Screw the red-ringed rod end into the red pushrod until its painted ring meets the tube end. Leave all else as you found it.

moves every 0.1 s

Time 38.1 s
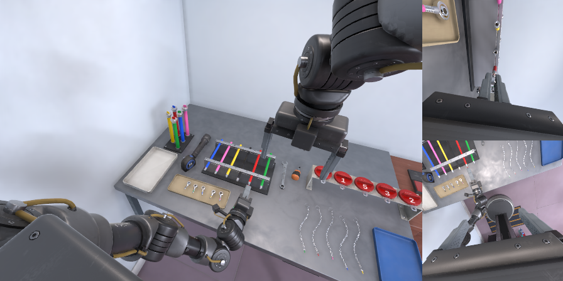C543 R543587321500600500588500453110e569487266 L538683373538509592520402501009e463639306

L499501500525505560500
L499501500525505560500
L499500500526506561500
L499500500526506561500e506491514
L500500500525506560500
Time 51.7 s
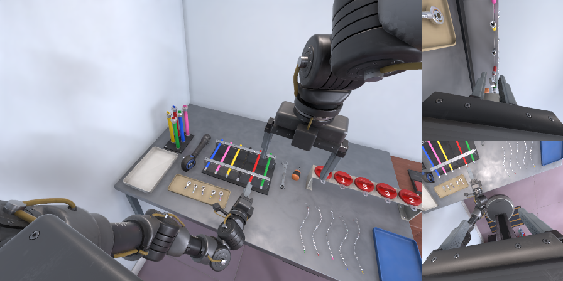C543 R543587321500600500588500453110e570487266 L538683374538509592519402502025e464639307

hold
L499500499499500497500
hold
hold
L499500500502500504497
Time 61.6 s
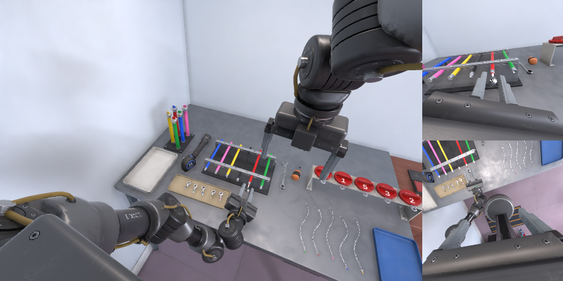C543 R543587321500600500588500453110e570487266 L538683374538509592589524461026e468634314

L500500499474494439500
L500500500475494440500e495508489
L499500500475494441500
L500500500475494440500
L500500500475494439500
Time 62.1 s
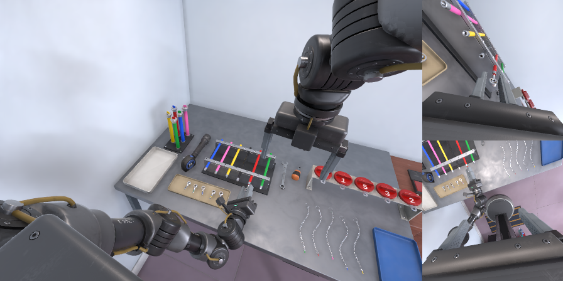C543 R543587321500600500588500453110e570487266 L538683374537509592562423483026e465638308

L500500499477495443481e496506489
L500499499484497463500
hold
hold
hold
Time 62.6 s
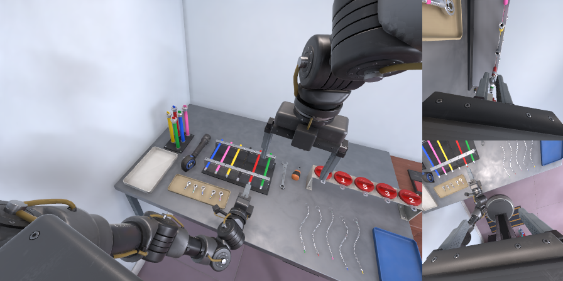C543 R543587321500600500588500453110e570487266 L538683374538509592512401505016e464640306

hold
L500500500500500500500
hold
hold
hold
hold
L500500500500500500520
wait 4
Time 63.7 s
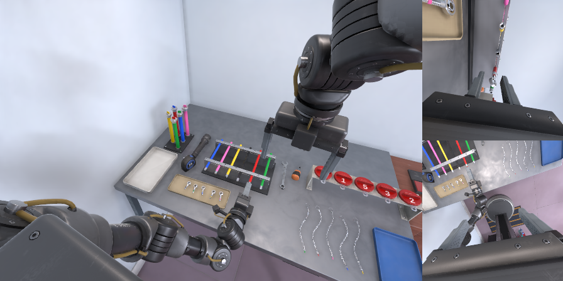C543 R543587321500600500588500453110e570487266 L538683374538509592512401505036e463640306

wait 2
L498500495
L495500488
L491499480
L489497475
L488496472e482509487
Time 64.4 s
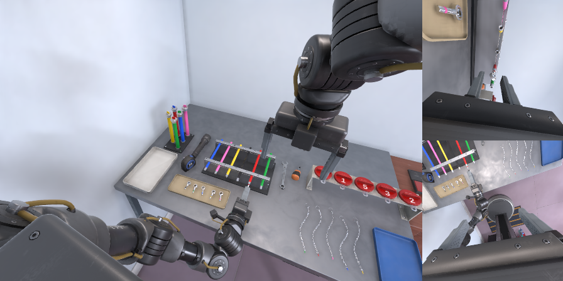C543 R543587321500600500588500453110e570487266 L535682367538509592512401505036e459641304

L488493471e480511481
L487491472e478511478
L488490472501500500540e479510477
L489492476501500500540e482509477
L491493480501500500540e485508479
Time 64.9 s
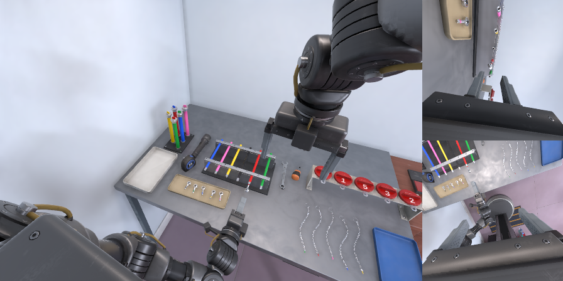C543 R543587321500600500588500453110e570487266 L530679354538509592512401505043e450646294

L494495486500500500540e489506483
L496496490500500500540e493504488
L498498495500500500538
L499499498
hold
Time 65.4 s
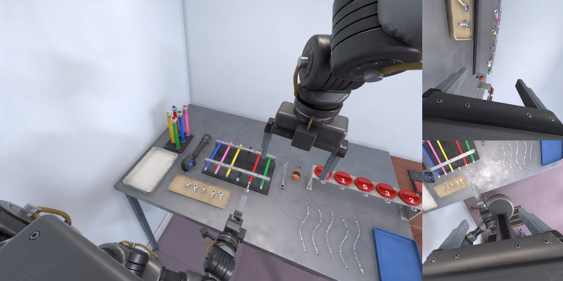C543 R543587321500600500588500453110e570487266 L528677349538510592512401505107e446648289

hold
hold
hold
hold
hold
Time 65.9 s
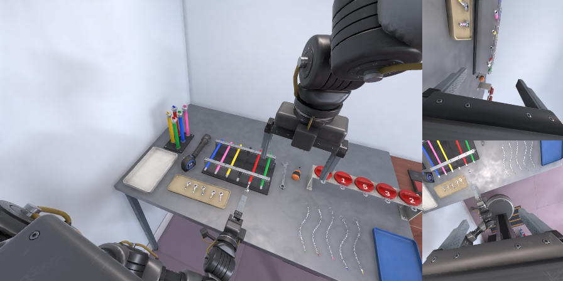C543 R543587321500600500588500453110e570487266 L528677349538509592512401505109e446648289

hold
hold
hold
hold
hold
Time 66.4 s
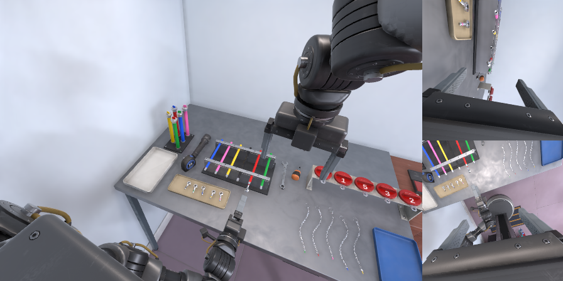C543 R543587321500600500588500453110e570487266 L528677349538509592512401505109e446648289

done
